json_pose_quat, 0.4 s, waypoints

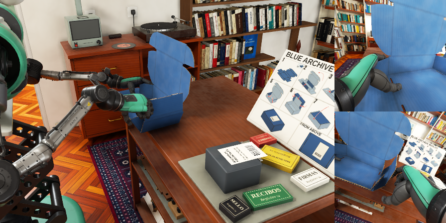R 466 -179 824, 27 30 -91, 96 -2 28, 43, tips 15 7 124, 15 88 125, 6 43 74, -10 40 66, -21 39 60. L 603 117 756, 32 -73 -61, -92 -8 -39, 73, tips 24 -6 125, 21 -96 125, 4 -92 125, -12 -88 121, -28 -90 109. Base. Camera 188 -1024 1298, 37 81 -46, 91 -42 -2
{"right": {"position": [0.466, -0.179, 0.824], "rotation": [0.010, -0.684, -0.699, -0.208], "gripper": 0.043, "thumb": [0.015, 0.007, 0.124], "index": [0.015, 0.088, 0.125], "middle": [0.006, 0.043, 0.074], "ring": [-0.010, 0.040, 0.066], "little": [-0.021, 0.039, 0.060]}, "left": {"position": [0.603, 0.117, 0.756], "rotation": [0.139, 0.603, -0.663, 0.422], "gripper": 0.073, "thumb": [0.024, -0.006, 0.125], "index": [0.021, -0.096, 0.125], "middle": [0.004, -0.092, 0.125], "ring": [-0.012, -0.088, 0.121], "little": [-0.028, -0.090, 0.109]}, "base": [0.000, 0.000, 0.000]}

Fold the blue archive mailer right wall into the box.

{"right": {"position": [0.459, -0.146, 0.814], "rotation": [-0.105, -0.740, -0.635, -0.193], "thumb": [0.015, 0.006, 0.124], "index": [0.016, 0.087, 0.126], "ring": [-0.010, 0.040, 0.067]}, "left": {"position": [0.601, 0.115, 0.748], "rotation": [0.136, 0.603, -0.665, 0.419], "gripper": 0.076, "thumb": [0.015, -0.002, 0.125], "index": [0.021, -0.093, 0.126], "middle": [0.004, -0.093, 0.125]}}
